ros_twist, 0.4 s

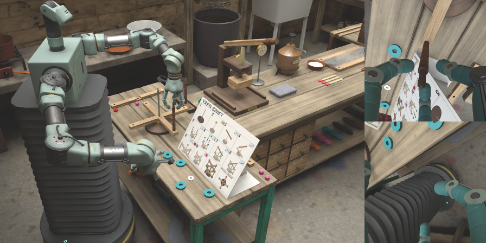R 441 -391 937, 5 56 -83, -50 -70 -51, 102, tips 0 -85 146, 20 12 147, -60 34 147. L 532 37 982, -3 -4 -100, 12 99 -4, 35, tips 0 26 146, 22 -13 147, -22 -13 146. Base. Camera 554 -1548 1959, 1 83 -56, 100 -2 -1

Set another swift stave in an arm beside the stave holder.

right_twist: {linear: {x: 0.000, y: 0.000, z: 0.000}, angular: {x: 0.00, y: 0.00, z: 0.00}}
right_gripper: {position: 0.102}
right_thumb: {thumb_x: 0.000, thumb_y: 0.000, thumb_z: 0.000}
right_index: {index_x: 0.000, index_y: 0.000, index_z: 0.000}
right_middle: {middle_x: 0.000, middle_y: 0.000, middle_z: 0.000}
left_twist: {linear: {x: 0.007, y: 0.047, z: 0.095}, angular: {x: 0.00, y: 0.00, z: 0.00}}
left_gripper: {position: 0.035}
left_thumb: {thumb_x: 0.000, thumb_y: 0.000, thumb_z: 0.000}
left_index: {index_x: 0.000, index_y: 0.000, index_z: 0.000}
left_middle: {middle_x: 0.000, middle_y: 0.000, middle_z: 0.000}
cmd_vel: {linear: {x: 0.000, y: 0.000}, angular: {z: 0.000}}
